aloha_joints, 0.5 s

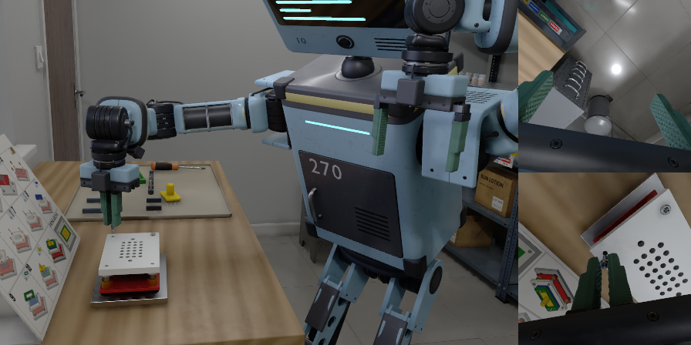R joints 100 46 -72 93 -98 100 -167, 535 -280 111, -1 0 -100, -52 85 1, 9. L joints 10 128 43 122 -45 89 -129, 331 277 338, 0 0 -100, 0 100 0, 110. Torso joints 442. Base. Camera 994 616 491, -68 -68 -26, -72 70 5
[0.179, 2.234, 0.745, 2.138, -0.789, 1.557, -2.255, 1.00, 1.747, 0.807, -1.255, 1.618, -1.703, 1.738, -2.911, 0.09, 0.442, 0.000, 0.000, 0.000]

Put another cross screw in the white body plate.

[0.179, 2.234, 0.745, 2.138, -0.789, 1.558, -2.255, 1.00, 1.714, 0.807, -1.269, 1.615, -1.727, 1.701, -2.935, 0.00, 0.442, 0.000, 0.000, 0.000]
